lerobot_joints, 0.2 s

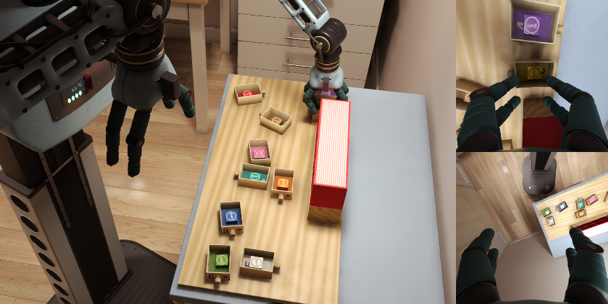R joints 131 38 -92 113 129 -98 -13, 336 -92 1312, 0 0 -100, 0 100 0, 112, tips 19 -66 131, 19 66 131, -19 66 131, -19 -66 131. L joints 49 85 -87 86 -95 47 26, 366 540 875, 8 4 -100, 92 38 9, 40, tips 19 29 131, 19 -27 131, -19 -27 131, -19 27 131. Torso joints 831. Base. Camera 718 -492 1873, -36 56 -74, 85 53 -1
{"right_j1.pos": 131.4, "right_j2.pos": 37.6, "right_j3.pos": -92.4, "right_j4.pos": 112.9, "right_j5.pos": 129.3, "right_j6.pos": -98.0, "right_j7.pos": -12.6, "right_grip.pos": 100, "right_thumb_x.pos": 18.6, "right_thumb_y.pos": -65.8, "right_thumb_z.pos": 131.2, "right_index_x.pos": 18.6, "right_index_y.pos": 65.7, "right_index_z.pos": 131.2, "right_middle_x.pos": -18.6, "right_middle_y.pos": 65.7, "right_middle_z.pos": 131.2, "right_ring_x.pos": -18.6, "right_ring_y.pos": -65.7, "right_ring_z.pos": 131.2, "left_j1.pos": 48.7, "left_j2.pos": 85.3, "left_j3.pos": -87.5, "left_j4.pos": 86.4, "left_j5.pos": -94.5, "left_j6.pos": 46.6, "left_j7.pos": 26.0, "left_grip.pos": 36, "left_thumb_x.pos": 18.7, "left_thumb_y.pos": 28.7, "left_thumb_z.pos": 131.4, "left_index_x.pos": 18.6, "left_index_y.pos": -27.4, "left_index_z.pos": 131.4, "left_middle_x.pos": -18.6, "left_middle_y.pos": -26.8, "left_middle_z.pos": 130.7, "left_ring_x.pos": -18.6, "left_ring_y.pos": 26.7, "left_ring_z.pos": 131.0, "t1.pos": 831.1, "forward.pos": 0.0, "left.pos": 0.0, "turn_left.pos": 0.0}

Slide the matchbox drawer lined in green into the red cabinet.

{"right_j1.pos": 131.4, "right_j2.pos": 37.6, "right_j3.pos": -92.4, "right_j4.pos": 112.9, "right_j5.pos": 129.4, "right_j6.pos": -97.9, "right_j7.pos": -12.6, "right_grip.pos": 100, "right_thumb_x.pos": 18.6, "right_thumb_y.pos": -65.8, "right_thumb_z.pos": 131.2, "right_index_x.pos": 18.6, "right_index_y.pos": 65.7, "right_index_z.pos": 131.2, "right_middle_x.pos": -18.6, "right_middle_y.pos": 65.7, "right_middle_z.pos": 131.2, "right_ring_x.pos": -18.6, "right_ring_y.pos": -65.7, "right_ring_z.pos": 131.2, "left_j1.pos": 45.4, "left_j2.pos": 93.8, "left_j3.pos": -89.7, "left_j4.pos": 98.3, "left_j5.pos": -98.5, "left_j6.pos": 41.7, "left_j7.pos": 31.7, "left_grip.pos": 49, "left_thumb_x.pos": 18.7, "left_thumb_y.pos": 35.9, "left_thumb_z.pos": 131.4, "left_index_x.pos": 18.6, "left_index_y.pos": -35.3, "left_index_z.pos": 131.1, "left_middle_x.pos": -18.6, "left_middle_y.pos": -35.8, "left_middle_z.pos": 130.7, "left_ring_x.pos": -18.6, "left_ring_y.pos": 35.3, "left_ring_z.pos": 130.8, "t1.pos": 831.1, "forward.pos": 0.1, "left.pos": -0.1, "turn_left.pos": 0.0}
